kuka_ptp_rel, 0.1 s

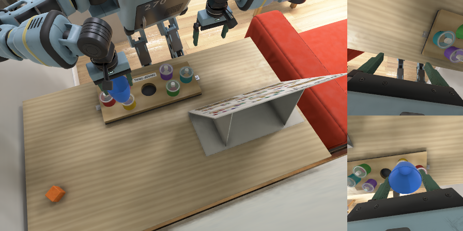R joints 126 74 -84 132 -81 98 -118, 375 -323 170, 0 -1 -100, -6 -100 1, 74. L joints 115 27 -79 134 -86 100 -82, 319 79 141, -1 0 -100, -16 -99 0, 110. Torso joints 366. Base. Camera 784 -329 732, -37 19 -91, 48 88 -1

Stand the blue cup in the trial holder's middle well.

R: PTP_REL {A1 0.48, A2 -3.23, A3 -0.79, A4 1.71, A5 0.17, A6 -1.23, A7 3.34}
R: GRIP(64.4)
